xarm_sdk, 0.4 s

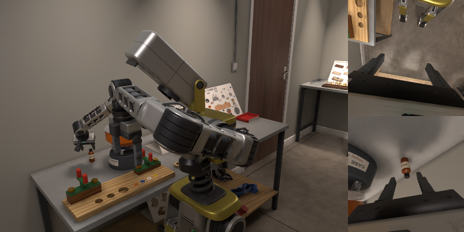R 97 -787 113, -34 -48 -81, 81 -58 0, 55. L 276 -37 391, 0 0 -100, 0 100 0, 110. Base. Camera 677 658 773, -62 -72 -31, -75 66 -3
right.set_servo_cartesian([97.2, -787.1, 113.3, -179.9, 35.9, 54.3])
right.set_gripper_position(426)
left.set_servo_cartesian([276.3, -37.3, 391.3, -179.8, 0.0, -179.9])
left.set_gripper_position(850)
base.move(0.0, 0.0, 0.0)

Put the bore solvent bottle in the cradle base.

right.set_servo_cartesian([80.4, -808.8, 74.5, -179.9, 35.9, 54.4])
left.set_servo_cartesian([276.3, -37.4, 391.3, -179.8, 0.0, -179.9])
